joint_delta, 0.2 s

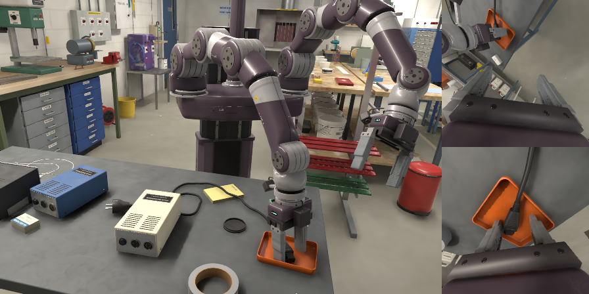R joints -17 69 14 57 1 31 -5, 586 -26 18, 16 5 -99, -37 93 -1, 58. L joints 8 35 26 73 46 41 -45, 588 157 204, 29 -44 -85, 12 90 -42, 94. Torso joints 818. Base. Camera 1131 -341 505, -90 23 -37, 23 97 4

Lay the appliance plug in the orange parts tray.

R500499500501500500499500 B500500500
